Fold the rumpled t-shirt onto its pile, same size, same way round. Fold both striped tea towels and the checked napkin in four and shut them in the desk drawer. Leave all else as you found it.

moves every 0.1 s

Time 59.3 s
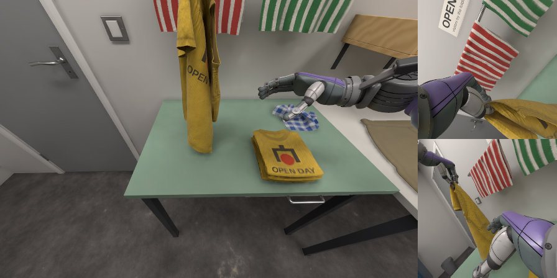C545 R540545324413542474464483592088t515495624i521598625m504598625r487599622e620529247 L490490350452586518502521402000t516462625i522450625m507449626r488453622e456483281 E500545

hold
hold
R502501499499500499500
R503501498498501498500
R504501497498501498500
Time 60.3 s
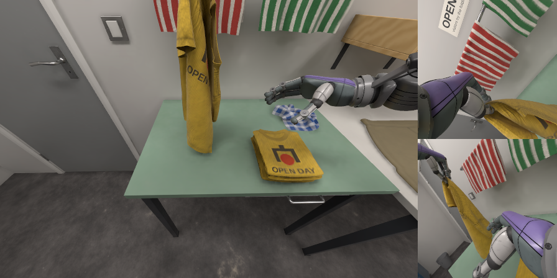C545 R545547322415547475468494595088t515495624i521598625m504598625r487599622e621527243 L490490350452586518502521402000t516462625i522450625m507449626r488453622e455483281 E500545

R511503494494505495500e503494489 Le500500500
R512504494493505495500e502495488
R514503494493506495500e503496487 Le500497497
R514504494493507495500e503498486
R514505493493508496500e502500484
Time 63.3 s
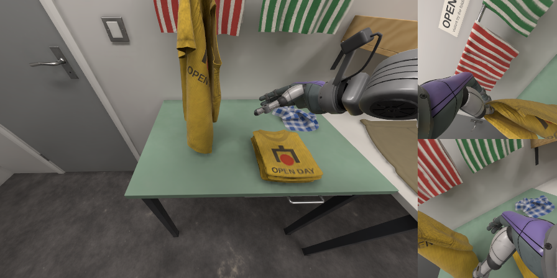C545 R534550329421556525542519589088t515495624i521598625m504598625r487599622e620528247 L490491350452586518502521402000t516462625i522450625m507449626r488453622e455482280 E500545

R490489506507503495500
R491488505507503496500e479579528 Le500500500
R491489504506502497500e494501513
R495491503506502498500e488545517 Le501501500
R496488503506502498500e497492506
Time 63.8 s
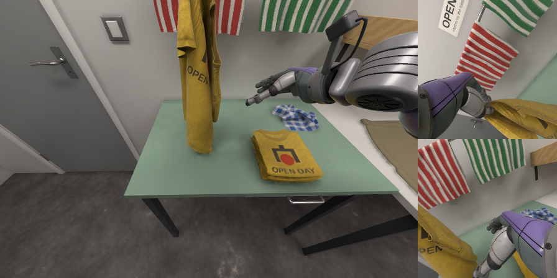C545 R529544332426558536547506588088t515495624i521598625m504598625r487599622e617530254 L490490350452586518502521402000t516462625i522450625m507449626r488453622e455482280 E500545

R497494502504501498500e490538514 Le500500500
R498492501504501498500e499491502
R498498500e492537510 Le500500500
R500495501502501500500e501491499
Re494534506
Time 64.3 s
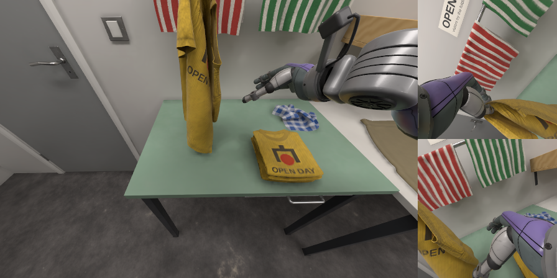C545 R528541332428558539548501588088t515495624i521598625m504598625r487599622e615530257 L490490350452586518502521402000t516462625i522450625m507449626r488453622e455482280 E500545

Re494537506
Re493547510
Re493547510
Re493547510
Re493547510
Re493547510
hold
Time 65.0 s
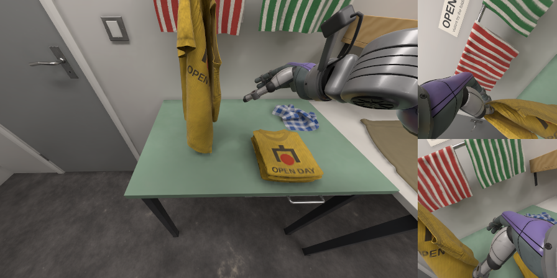C545 R528541333428557540548500587088t515495624i521598625m504598625r487599622e616527256 L490490350452586518502521402000t516462625i522450625m507449626r488453622e455482280 E500545

hold
hold
R497501499501501501500t500504500i500496500m500497500r500498500
R494501499501503502500t500509500i500491500m500491500r500492500
R490502499502505502500t500513500i500487500m500488500r500488500e495496510
R488503499503506503500t500512500i500487500m500488500r500488500e492497513
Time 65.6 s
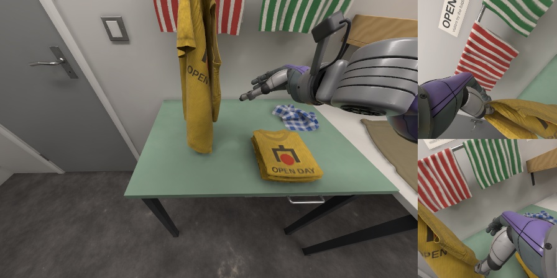C545 R525541332429554545553499585068t515505624i521587625m504588625r487589622e614527258 L490490350452586518502521402000t516462625i522450625m507449626r488453622e455482280 E500545

R487503499503507504500t500504500i500497500m500499500e491497515
R487503499503507504500t501515500i500492500m500496500r500493500e489500517
R487502500503507504500t500503500i500497500m500496500r500497500e487497518
R487503501503507504500t500503500r500497500
R487502501503507504500t500502500i500498500m500499500
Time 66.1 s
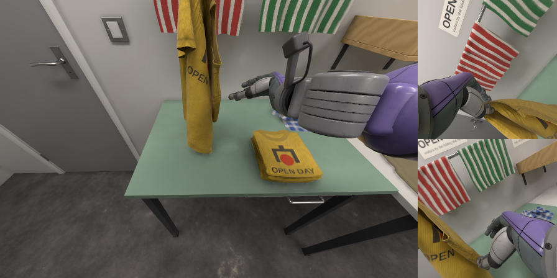C545 R520543333431547555562499578052t515514624i521580625m504582625r487582622e608526267 L490490350452586518502521402000t516462625i522450625m507449626r488453622e455482280 E500545

R487503501503507504500t500499500i500501500m500498500
R488503502503507504500
R487503503503507504500i500501500
R486503504503506504500
R486502506502504503500
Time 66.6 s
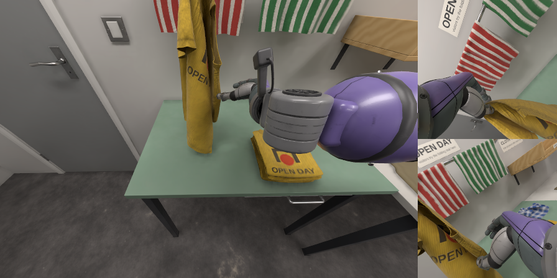C545 R512544335436538566572500569052t515513624i521580625m504580625r487581622e599529277 L490490350452586518502521402000t516462625i522450625m507449626r488453622e455482280 E500545

R487502510
R488502514500501500500
R488502517
R489502517
R492501514
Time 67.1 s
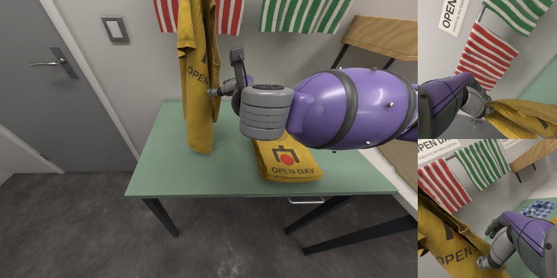C545 R506545343437538567573500568052t515513624i521580625m504580625r487581622e591530283 L490490350452586518502521402000t516462625i522450625m507449626r488453622e455482280 E500545

R494501510
R497500506
hold
hold
hold
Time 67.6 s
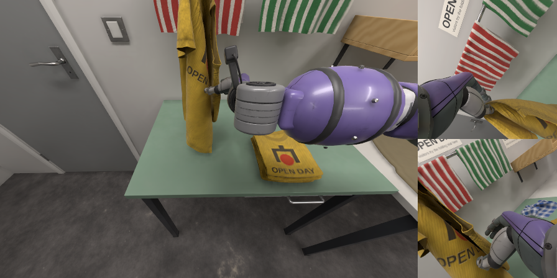C545 R505545345437538567573500568052t515513624i521580625m504580625r487581622e589530285 L490490350452586518502521402000t516462625i522450625m507449626r488453622e455482280 E500545

hold
hold
hold
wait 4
Rt500501500i500499500m500499500r500499500
Rt500505500i500495500m500495500r500495500
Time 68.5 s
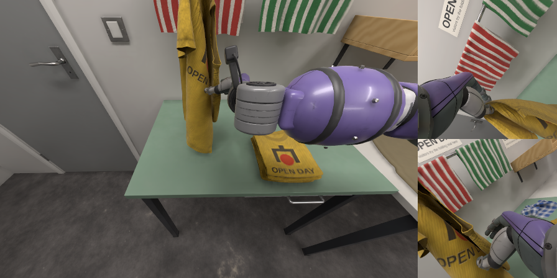C545 R505545345437538567573500568051t515514624i521580625m504580625r487580622e589530284 L490490350452586518502521402000t516462625i522450625m507449626r488453622e455482280 E500545

hold
Rt500505500i500495500m500495500r500495500
Rt500504500i500495500m500495500r500495500
Rt500504500i500495500m500495500r500495500
Rt500504500i500495500m500495500r500495500
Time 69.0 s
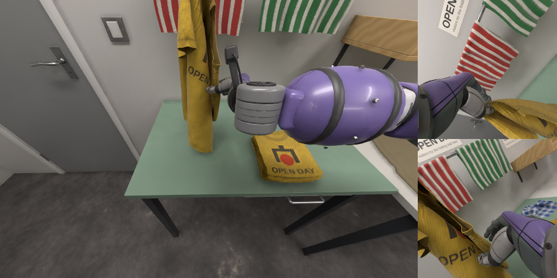C545 R505545345437538567573500568036t515521624i521572625m504571625r487572622e589530284 L490490350452586518502521402000t516462625i522450625m507449626r488453622e455482280 E500545

Rt500504500i500495500m500495500r500495500
Rt500504500i500495500m500495500r500495500
Rt500505500i500495500m500495500r500495500
Rt499505500i500495500m500495500r500495500
Rt499505500i500495500m500495500r500495500
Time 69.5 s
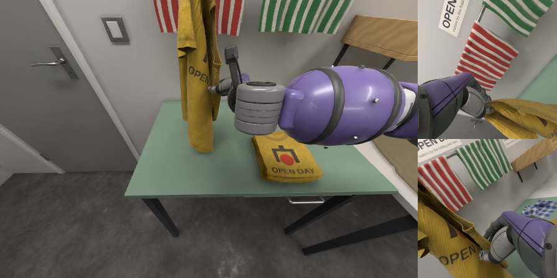C545 R505545345437538567573500568022t515527625i521564625m504564625r487564622e589530284 L490490350452586518502521402000t516462625i522450625m507449626r488453622e455482280 E500545

Rt500505500i500495500m500495500r500495500
Rt500505500i500495500m500495500r500494500
Rt500505500i500495500m500495500r500494500
Rt500505500i500495500m500495500r500494500
Rt500505500i500495500m500495500r500494500
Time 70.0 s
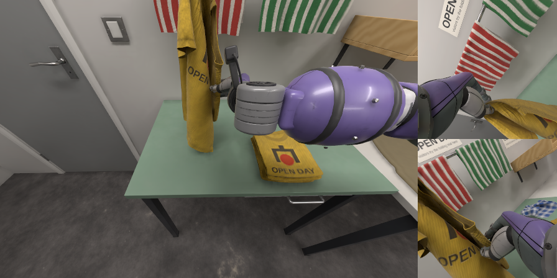C545 R505545345437538567573500568007t515534625i521557626m504556626r487556622e589530284 L490490350452586518502521402000t516462625i522450625m507449626r488453622e455482280 E500545

Rt500505500i500495500m500495500r500494500
Rt500505500i500494500m500495500r500494500
Rt500505500i500494500m500495500r500494500
Rt500506500i500493499m500495500
Rt500508499m500495499
